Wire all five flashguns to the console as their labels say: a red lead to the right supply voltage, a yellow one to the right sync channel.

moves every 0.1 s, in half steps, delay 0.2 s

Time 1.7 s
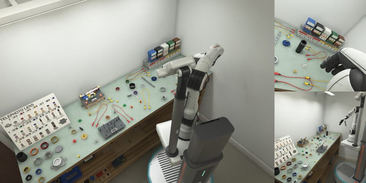C545 R609746547500600500474500597136t521485675i530648677m506649678r482650673l460647646e567664431

hold
Ri499500500m500497500
Ri497500500m500473498r500485502l500497502
Ri494500500m501438479r501441491l502469509
Ri493500499m502425446r502417458l509424494
Rm503449441r503434425l510416453
Rm502480460r501474440l505452435
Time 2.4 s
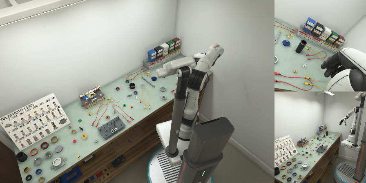C545 R609746547500600500474500597108t521484675i524647677m507581651r483584658l464604654e567664431

Rm501496486r501495474l502489452
R500500500m500499491r501500497l500501485
Ri500501500r501500495l501501494
R500504512t500506501i500496500
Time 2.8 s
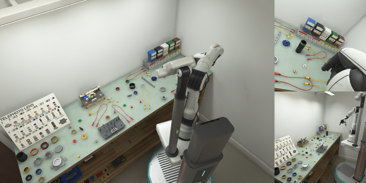C545 R609746547500600500474500597097t521484675i522643678m509562612r485556600l469555589e567664431

R504512531t500511501i500490500
R510522551499508513500t500514501i500488500
R516528564498520530500t500513500i500489500r500500499
R520530566495530544500t500512500i500488500
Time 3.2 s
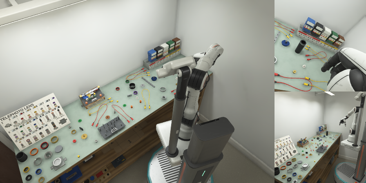C545 R610748551499600499475500597083t522493676i522635678m509562606r486557595l470556585e571664438

R522530562496536553500t500512500i500489500
R521528558497540557500t500512500i500489500
R521528553497540557500t500511500i500488493
R520528552497540557500t500509498i500488488
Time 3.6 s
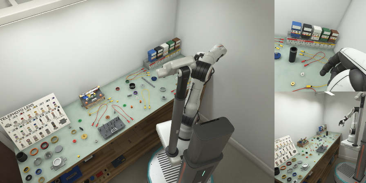C545 R612755567460592500502500600056t522512677i522618678m509562606r486557594l470556585e584667455

R516530549496538560500t500509492i502489480
R516530549495538561500t501510484i502490486
R516532549493536559500t500506488i501490493
R515534552495536561500t500504491i501491499
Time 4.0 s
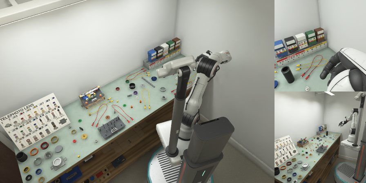C545 R614759578429570511524509597036t522524671i523602660m509562606r486557594l470556585e596673467

R513536556493534562500t501507492
R510538558492530558500t502511494
R509538561495524551500t502510496
R507528555499518534500t500499501i500499499
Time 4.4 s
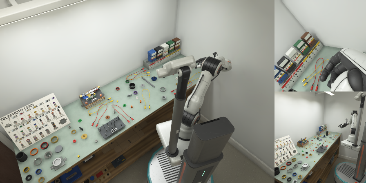C545 R616765591410533528538530588022t523533656i525592657m509561606r486557594l470556585e607683479

R506520546t500501498i501494497m500500498r500500498l500500498
R501508528t500501500i500499500m500501500r500500499l500500499
R499502510t500503499i500498500
R500496500500502500500t501509498i501494498m500500497r500501497l500500498
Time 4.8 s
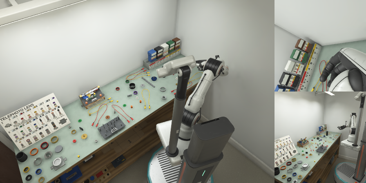C545 R618771603408515536539539584015t524538654i525589655m509561605r486557593l470556584e611691487

Rt500503500i499501500m500500501r500500501l500500501
Rt500500501m500500501
R485498495
R462500494
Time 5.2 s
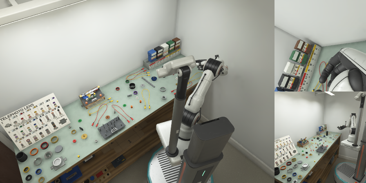C545 R618771604408515536539539583009t524544654i525588655m509562604r486557593l469556584e611691487

R441498493502494492500
R423496493503484483500
R407494494505474471500
R396494494508466461500
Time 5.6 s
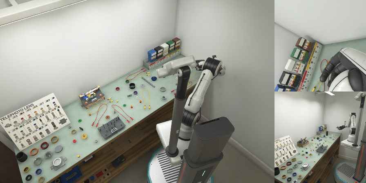C545 R609771603408518534538537585012t524542655i525590656m509562605r486557594l469556585e606688486

R392490492512460456500
R390490493516456451500
R395490493518454450500
R397492493520454451500
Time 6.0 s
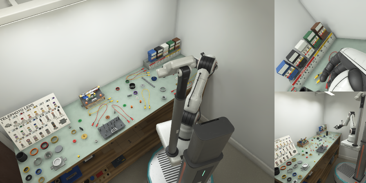C545 R586772601411544511523521595012t524542655i525590656m509562605r486557594l469556585e595682485

R399492492523454454500
R398492490524452456500
R397492489525452457500
R395494490525452457500
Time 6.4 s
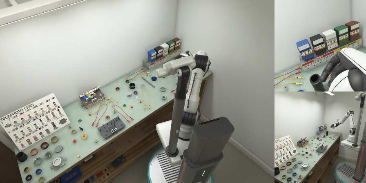C545 R565772599433574492492503600012t524542655i525590656m509562605r486557594l469556585e585679484

R394496488524452460500
R392496485525452465500
R399496485524456470500
R415498487519464478500
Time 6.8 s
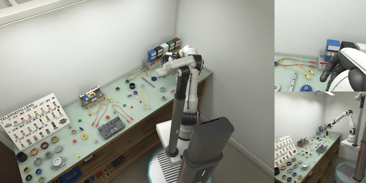C545 R543773597465593488455494589012t524542655i525590656m509562605r486557594l469556585e574677482

R430500488513472484500
R446498490510480489500
R467498493507488496500
R488498496
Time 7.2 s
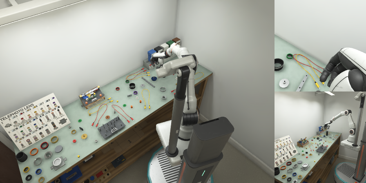C545 R526773595484598494432494573012t524542655i525590656m509562605r486557594l469556585e568676482

hold
hold
hold
hold
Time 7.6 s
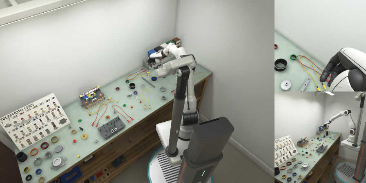C545 R523773595485599495430493571012t524542655i525590656m509562605r486557594l469556585e567676482

hold
R502498496
hold
hold
hold
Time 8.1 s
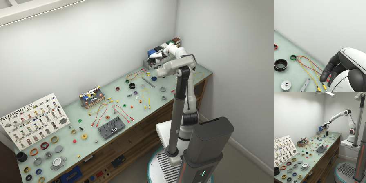C545 R524773594485599495430493571012t524542655i525590656m509562605r486557594l469556585e567676481

B502497500
B507489500
B514478500
B521467499
B527459499
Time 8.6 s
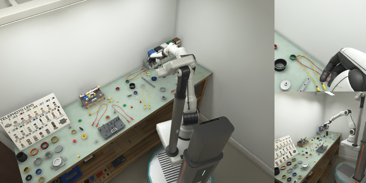C545 R526773597485599495430493571012t524542655i525590656m509562605r486557594l469556585e571676485

B531453499
B533449500
R502498499500498500500 B534448500
B534449499
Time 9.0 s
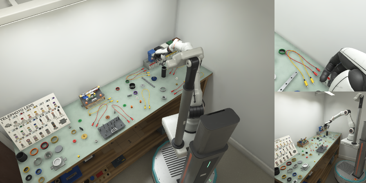C545 R541773614485599495430493571012t524542655i525590656m509562605r486557594l469556585e587676503

B531452499
B527458499
B522466499
B516476500
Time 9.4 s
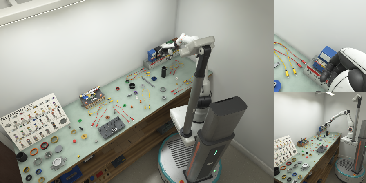C545 R559773634485599495430493571012t524542655i525590656m509562605r486557594l469556585e604676522

B509487500
hold
hold
hold
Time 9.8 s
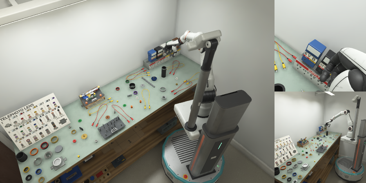C545 R567773642485599495430493571012t524542655i525590656m509562605r486557594l469556585e610676528

hold
hold
hold
hold
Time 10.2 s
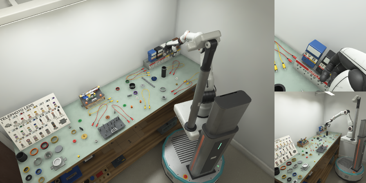C545 R566773642485599495430493571012t524542655i525590656m509562605r486557594l469556585e609676528

R498520501
R496546505
R491572508498500501500
R488586510
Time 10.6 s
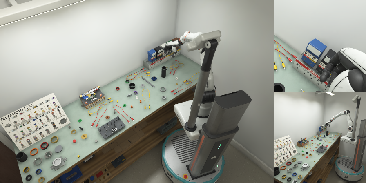C545 R565780643485599495430493571012t524542655i525590656m509562605r486557594l469556585e609678531

R486606512501500502500
R489616512
R490608511
R491588508
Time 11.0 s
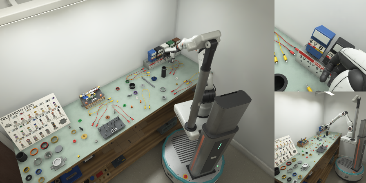C545 R563800645485599494429494570012t524542655i525590656m509562605r486557594l469556585e607686542

R495566503504502499500
R498546501
R500524500
hold
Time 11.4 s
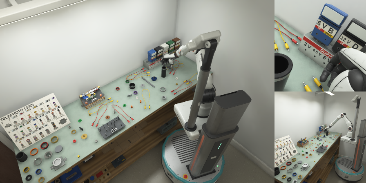C545 R561816647485599495430493571012t524542655i525590656m509562605r486557594l469556585e606693549

R502496499500500500500
hold
hold
R502498496497518502500
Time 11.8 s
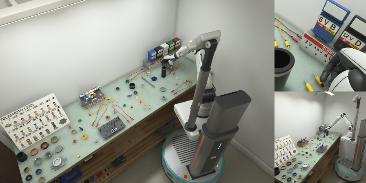C545 R562817647485599495430493571012t524542655i525590656m509562605r486557594l469556585e606693549

R506498494492536503500
R507498493492540503500
R509498492492540503500
R509498492491540501500
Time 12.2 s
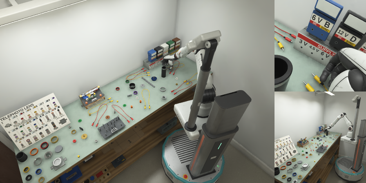C545 R562817646482598494446495584012t524542655i525590656m509562605r486557594l469556585e605690546

R503498491491538501500
R488508489496524501500
R475518488
R480520492
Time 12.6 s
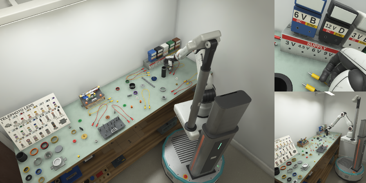C545 R562818644478597493470500595012t524542655i525590656m509562605r486557594l469556585e603687543

R493516497t500504500i500498500
R500508500t500504499
R500504500t501510496i501492496m500500497r500501497l501500497
Rt500499500i500499500m500500501r499500500l501500500
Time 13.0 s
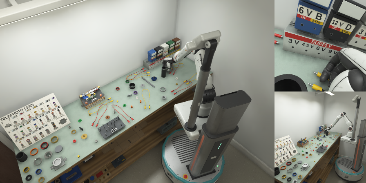C545 R559822644479597493470500595009t524545655i525589656m509562605r486557594l469556585e601689544

R501500497t501505498i501494498m500500499r500500498l501500499
Rt501511495i502488495m500500496r500500496l500501497
Rt502516493i503485493l501501496
Rt499494504i499506504m500500503r500500503l500500502
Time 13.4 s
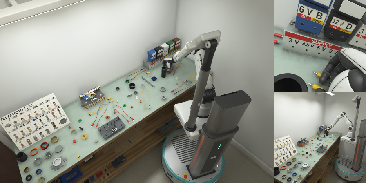C545 R559822643479597493470500595000t525556649i527577651m509561601r486557590l470556581e601689544

Rm500500503r500500503l500500502
Rt499489506m500500503r500500503l500500503
Rt499492504m500501502r500500502l500499502
Rt499493503
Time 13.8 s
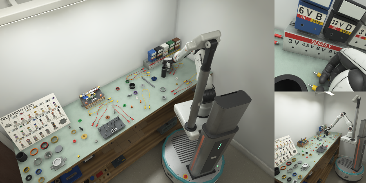C545 R559821644478597494470500595002t525550653i525586657m509561603r486557592l470556583e601689544

Rt499494503
R502504499l501500500
R502496499t500501500
R501498497t500503499
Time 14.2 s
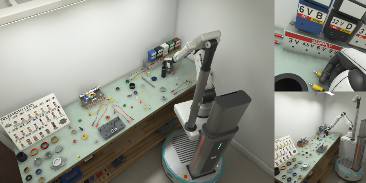C545 R559822644479597493470500595009t524543656i525586656m509562605r486557594l469555585e601689544

R501500497t500503499
hold
R502502499
hold
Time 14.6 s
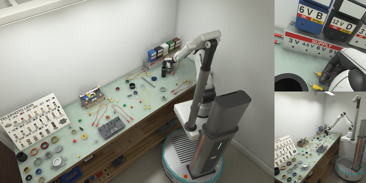C545 R559822643479597494470500595007t524546655i525587657m509562605r486557594l470555585e601689544

Ri499500500
Rt500504499i500495500
Rt500504500
Rt500504500i500496500
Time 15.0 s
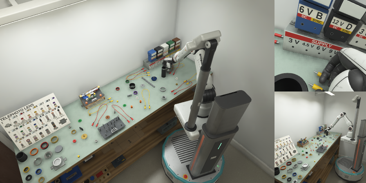C545 R559822644479597494470499595004t524547655i525585656m509562605r486557594l470555585e601689544

Rt500503500i500496500
Rt500503500i501496501
Rt500503500i501496500
Rt500499500i500499500
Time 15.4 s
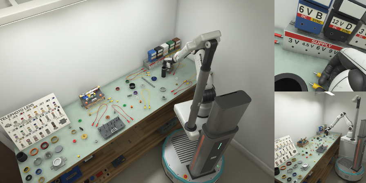C545 R559822644479597494470499595000t524552655i526579657m509562605r486557594l470555585e601689544

Rt500504497i500496497m500500499r500500498l500500498
Rt501508495i501493495m500499495r500500496l501500496
Rt502512494i502490494r500500496
Ri502491495m500500495r500500496l501501496
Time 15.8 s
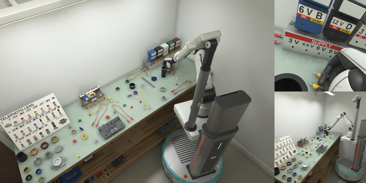C545 R559822644479597494470499595000t524551655i526578656m509562603r486557592l470555583e601689544

Rm500500495r500500496l501501496
Rm500500496r500500496
Rm500500496r500501496l500501497
Rm500500496r500501496l500501497
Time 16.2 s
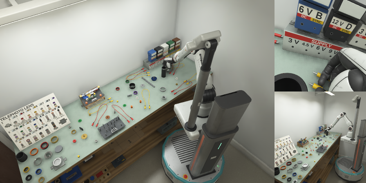C545 R559822644479597494470499595000t524551655i527578656m509562597r486557587l471556578e601689544

R501500497m500500496r499501496l500501497
R501496497i501491496
R501492497t501506497i501496498m500500499r500500499
R501488497t500499500i501500500m500500502r501500502l500500502
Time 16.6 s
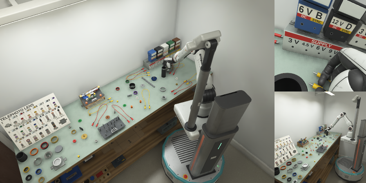C545 R559822644479597494470500595000t524551655i526579656m509562592r486558582l470558574e601689544

R501488497i500501500
R502488499t500498500i499502500
R511482502t500496500i499505500m500500503r500500502l500499502
R526472507t500496500i499506500m500500507r499499506l501498504
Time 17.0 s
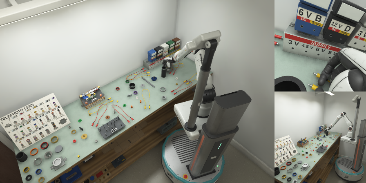C545 R559819643479597493470500595000t524550655i526580656m509562594r487558584l469558576e601688543

R526476507i499505500m500500507r499499506l501498504
R514488503m499500507r499500506l501498504
Rm499500503r500500503l500500502
Rm500500503r500500503l500500503
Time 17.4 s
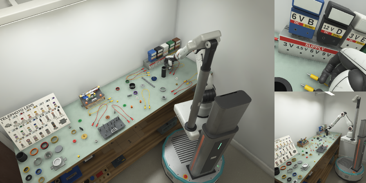C545 R563816645478597493470500595006t524547655i525586656m509561602r486557591l470555581e604686542

hold
R500500500503494498500t500496500i499504500m500501502l500500502
R498502501508482497500
R497506502511474495500
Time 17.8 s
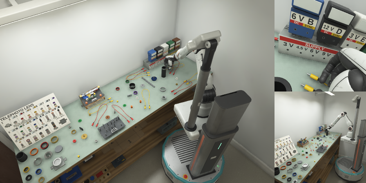C545 R563816645479598494468499595007t524545655i525588656m509561605r486557594l470555584e603686542

R498506501513472494500
R489510495509480496500
R478518485504492499500
R477522484
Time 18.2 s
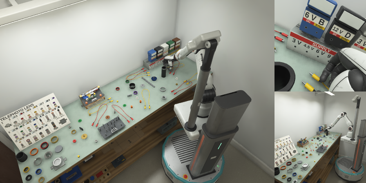C545 R561818645484599498451493587012t524543655i525591656m509562605r486557594l470555584e604688544

R490518492500500500500t500503500
R499510498
R502504499t501506499i501497499m500500499r500501499l501500499
Rt500502500i500497500m500500501r500501500l501500500
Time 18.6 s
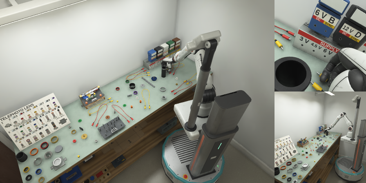C545 R559822644484599498450494586010t524545655i525591656m509562605r486557594l470555584e602690545

R501500497t500500499i500498499m499500500
Rt501504498i501495498m500500497r500500497l500501498
Rt501509496i502491496m500500495r500500496l501500496
Rt501509497i501491497m500500495r500500496l501501496
